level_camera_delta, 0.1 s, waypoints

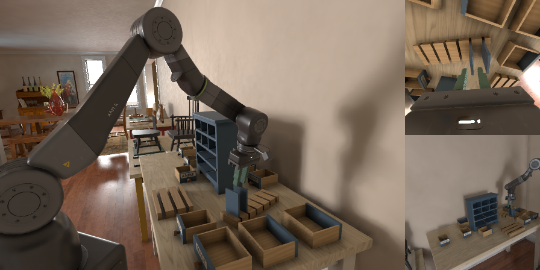R 117 331 726, -16 97 18, -77 -1 -64, 24. Base. Camera 1252, -1 21 98, 100 4 0

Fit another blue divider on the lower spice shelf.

R500528501 B500499500
